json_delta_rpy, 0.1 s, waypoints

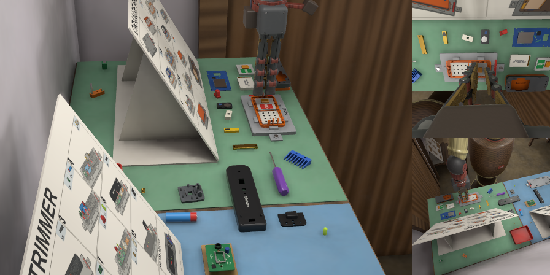R 355 -425 861, 0 0 -100, -19 -98 0, 16. Base. Camera 839 571 1418, -29 -80 -53, -94 33 2

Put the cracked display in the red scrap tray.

{"arm": {"position": {"x": -1.4, "y": 2.0, "z": -4.3}, "rotation": {"roll": 0.6, "pitch": 0.3, "yaw": -1.8}, "grip": 0.13}, "base": {"forward": 0.0, "left": -0.1, "turn_left": 0.0}}
